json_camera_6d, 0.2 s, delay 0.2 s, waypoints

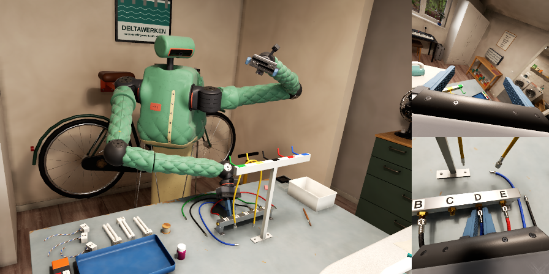R 115 347 1351, 11 92 -38, -81 -13 -57, 12. L 226 -286 1239, -27 35 -90, -90 -42 11, 110. Camera 784, 8 -95 -31
{"right": {"position": [0.115, 0.347, 1.351], "rotation": [0.572, -0.371, -0.731, -0.812, -0.132, -0.568], "gripper": 0.012}, "left": {"position": [0.226, -0.286, 1.239], "rotation": [0.338, -0.837, -0.429, -0.900, -0.421, 0.112], "gripper": 0.110}}

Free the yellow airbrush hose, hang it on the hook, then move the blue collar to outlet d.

{"right": {"position": [0.113, 0.347, 1.351], "rotation": [0.129, -0.229, -0.965, -0.754, 0.609, -0.245], "gripper": 0.008}, "left": {"position": [0.225, -0.286, 1.239], "rotation": [0.338, -0.838, -0.428, -0.901, -0.420, 0.112], "gripper": 0.110}}
